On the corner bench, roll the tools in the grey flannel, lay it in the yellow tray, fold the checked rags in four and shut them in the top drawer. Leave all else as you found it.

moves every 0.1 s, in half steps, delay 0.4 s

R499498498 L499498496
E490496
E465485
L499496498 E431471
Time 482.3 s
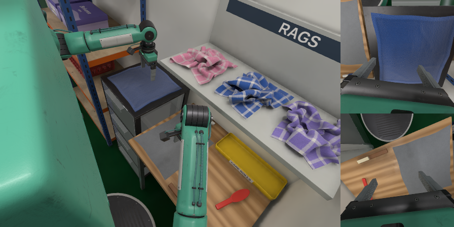C549 R528651328500600500450500587110e523630241 L484641435500600500450500587110e396597405

E399458
E381450
E381450
E401458
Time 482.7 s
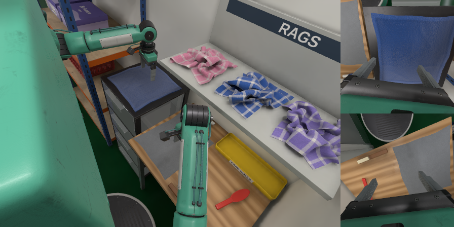C549 R528651328500600500450500587110e523630241 L484641435500600500450500587110e396597405

E435473
hold
L499498497
hold
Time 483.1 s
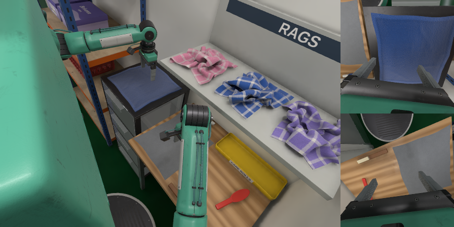C549 R528651328500600500450500587110e523630241 L484641435500600500450500587110e396597405

hold
hold
hold
E499499
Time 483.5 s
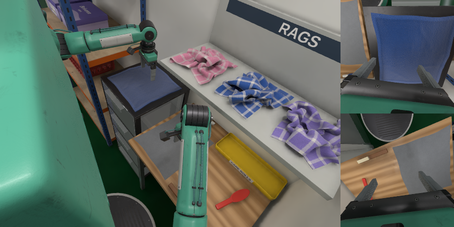C549 R528651328500600500450500587110e523630241 L484641435500600500450500587110e396597405

E486497
E460493
E425488
E392482
E368478
E356476
E359477
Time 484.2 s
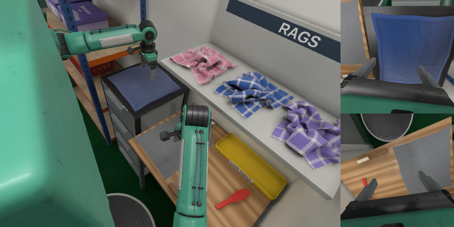C549 R528651328500600500450500587110e523630241 L484641435500600500450500587110e396597405

E374479
E402484
E439490
hold
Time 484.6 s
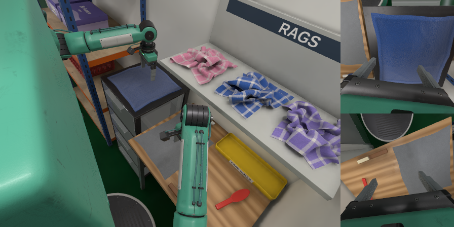C549 R528651328500600500450500587110e523630241 L484641435500600500450500587110e396597405

hold
hold
hold
hold
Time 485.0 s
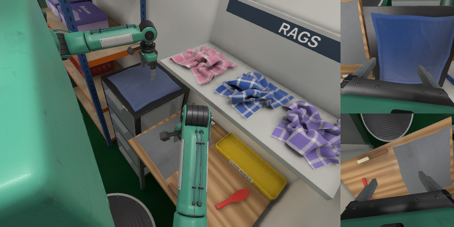C549 R528651328500600500450500587110e523630241 L484641435500600500450500587110e396597405

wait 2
E509500
E528500
E555500
E583500
E609500
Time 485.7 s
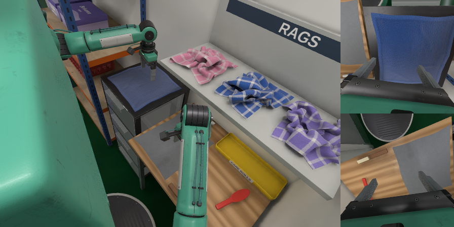C549 R528651328500600500450500587110e523630241 L484641435500600500450500587110e396597405

E633500
E653500
E668500
E677500
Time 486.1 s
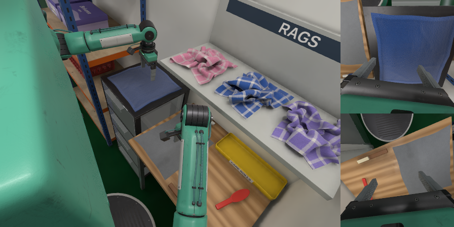C549 R528651328500600500450500587110e523630241 L484641435500600500450500587110e396597405

E680500
E678500
E670500
E657500
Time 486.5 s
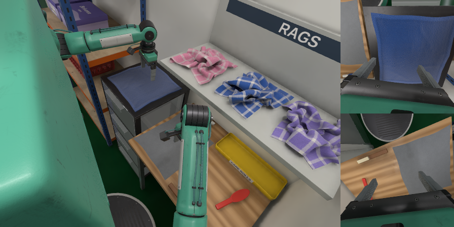C549 R528651328500600500450500587110e523630241 L484641435500600500450500587110e396597405

E639500
E616500
E589500
E560500
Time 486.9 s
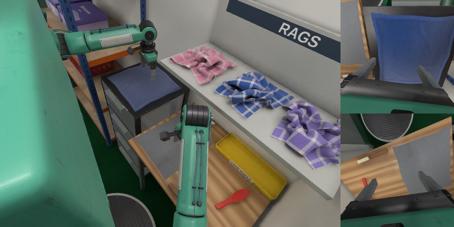C549 R528651328500600500450500587110e523630241 L484641435500600500450500587110e396597405

hold
hold
hold
hold
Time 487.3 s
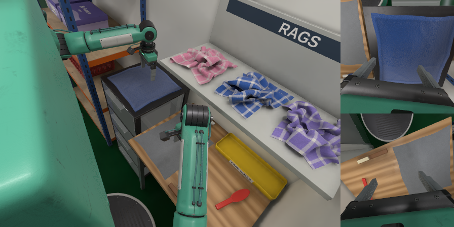C549 R528651328500600500450500587110e523630241 L484641435500600500450500587110e396597405

hold
hold
hold
B499503500
B497514500
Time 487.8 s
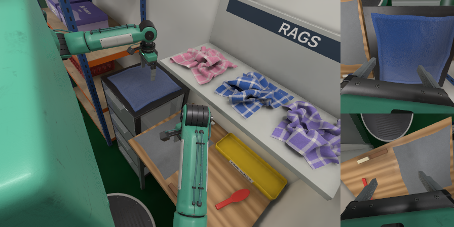C549 R528651328500600500450500587110e523630241 L484641435500600500450500587110e396597405

B495529499
B492541499
B491546499
B491544500
B494534500
B496518500
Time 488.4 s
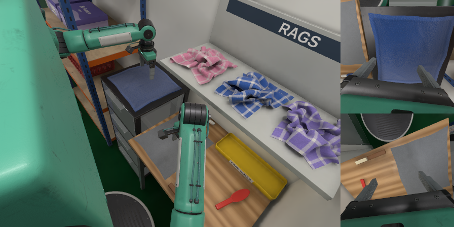C549 R525651331499600500450499587110e520630246 L482640438500600500450500587110e392597410

hold
hold
hold
hold
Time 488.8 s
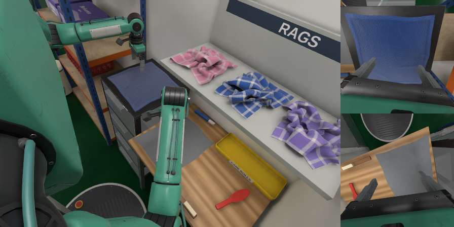C549 R512650347500600499450501587110e508630259 L468642454501600499450501587110e381597423

hold
hold
hold
hold
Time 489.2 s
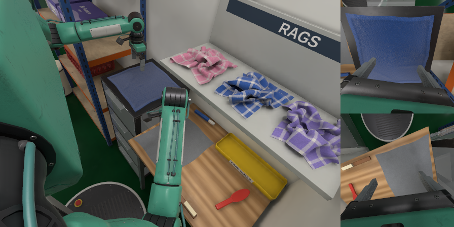C549 R513651345499600500450500587110e507630259 L469640453500600500451500587110e381597424

R500498496 L500496496 E496500
E480504
E451511
E417519
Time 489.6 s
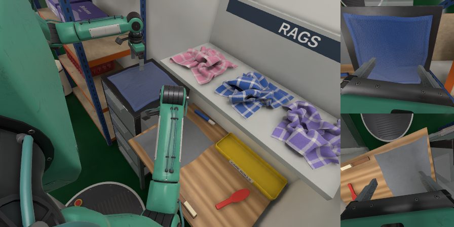C549 R512651347500600499450500587110e507630260 L468641454500600500451500587110e380597424

E386527
E363532
E352534
E353534
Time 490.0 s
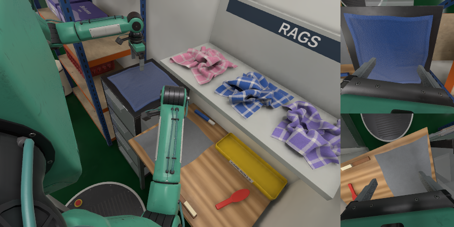C549 R512650346500600500450500587110e507630260 L468641454500600500451500587110e380597424

E368530
E394524
E429516
hold
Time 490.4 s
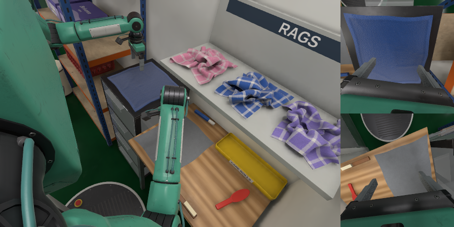C549 R512650346500600500450500587110e507630260 L468641454500600500451500587110e380597424

hold
hold
hold
hold
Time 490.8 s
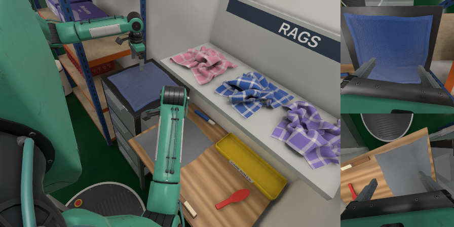C549 R512650346500600500450500587110e507630260 L468641454500600500451500587110e380597424

hold
R500500496500498500500
R502504488500492500500
R506508481500484500493
R510512471500474500500
R511514465500468500496
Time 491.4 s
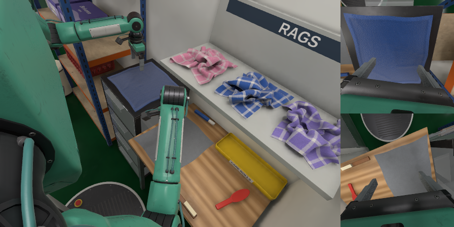C549 R512650346500600500450500587110e507630260 L468641454500600500451500587110e380597424

R513516461500466500500
R515516462500466500496
R515516462500466500500
R512518463502466501496
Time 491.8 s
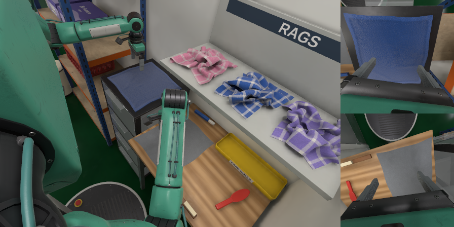C549 R513652343500600499441500581103e510630256 L468641454500600500451500587110e380597424

R512518463500466500500
R515516462500466500496
R515516462500466500500
R513518461500466500495
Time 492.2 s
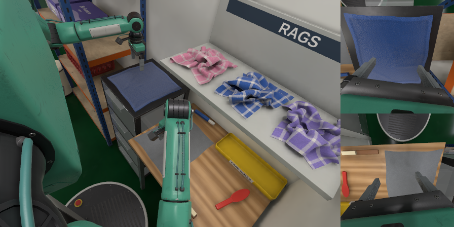C549 R516656336500600499423500564095e515629247 L468641454500600500451500587110e380597424

R512518463500466500500
R512516463500466500496
R514516464500466500500
R515516462500466500496
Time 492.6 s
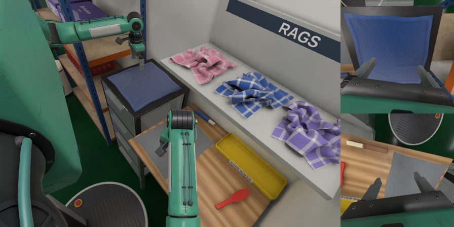C549 R519660328500600499410500543087e521626238 L468641454500600500451500587110e380597424

R515518462500466500500
R501498498500500500500
hold
hold
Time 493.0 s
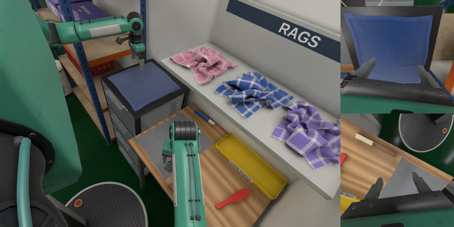C549 R521663322500600499402500522078e525623229 L468641454500600500451500587110e380597424

hold
hold
hold
R499498497502498501500
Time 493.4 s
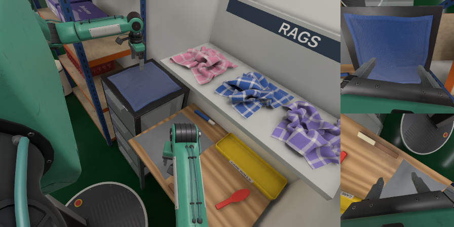C549 R522664320500600499401500516074e526622228 L468641454500600500451500587110e380597424

R500498500503494499500e490506501
R503498502504488500500e480512503
R504498505507482499500e470518504
R506498506507476499500e461524503
R509498505508472498500e451526505
R513500501506468497500e442528501
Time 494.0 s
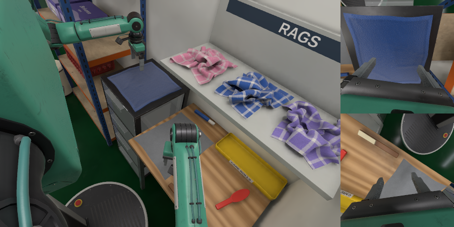C549 R522664321500600500401500514074e525623228 L468641454500600500451500587110e380597424

R517504494507466495500e436530500
R521510484506464494500e430530497
R522514473503464495500e424528496
R522518462500464496500e420524496
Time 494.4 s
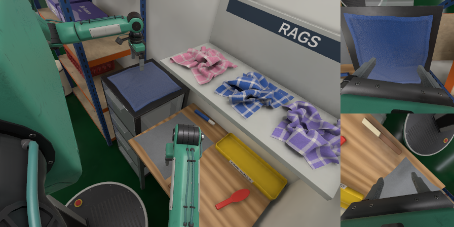C549 R524664322500600506400500495074e517627228 L468641454500600500451500587110e380597424

R519524451498464495500e420522496
R516528443496466495500e421518494
R515530437493470496500e427512495
R511530435490472497500e433508496
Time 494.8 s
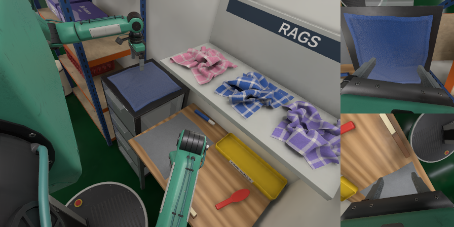C549 R528666319500600509405503469074e503633228 L468641454500600500451500587110e380597424

R506528437491476500500e439506498
R501524441491480500500e449504496
R500518452493484501500e460502498
R497514464496488500500e473502499
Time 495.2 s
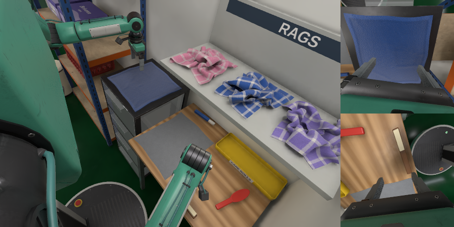C549 R532672308501600506415504448074e486637226 L468641454500600500451500587110e380597424

R498508478497494501500e484500500
R499502490498498499500
hold
hold
